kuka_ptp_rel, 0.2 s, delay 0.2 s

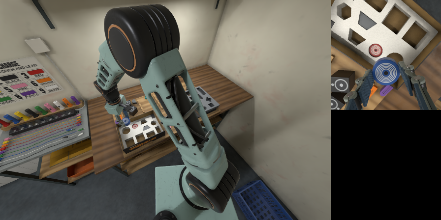R joints -41 33 5 101 -6 44 -26, 394 354 150, 4 1 -100, -96 26 -4, 54. Torso joints 394. Base. Camera -5 130 724, 63 -4 -78, -7 -100 0

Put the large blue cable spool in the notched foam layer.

PTP_REL {A1 0.02, A2 2.44, A3 0.12, A4 0.60, A5 -0.37, A6 -3.23, A7 -0.07}
GRIP(46.2)
